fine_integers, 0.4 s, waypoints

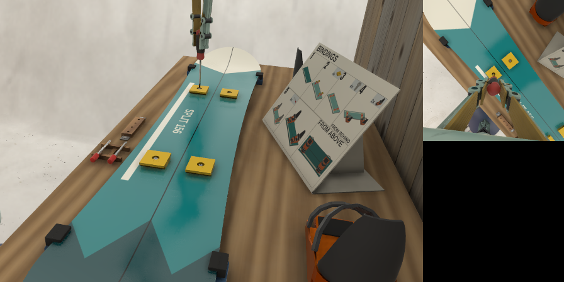R 539 -627 186, 1 -2 -100, -75 -66 0, 32. Base. Camera -764 -834 483, 88 10 -46, 14 -99 7
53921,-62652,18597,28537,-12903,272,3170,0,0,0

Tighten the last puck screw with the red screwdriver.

53784,-62973,18622,31208,-3322,303,2357,-2,-5,0
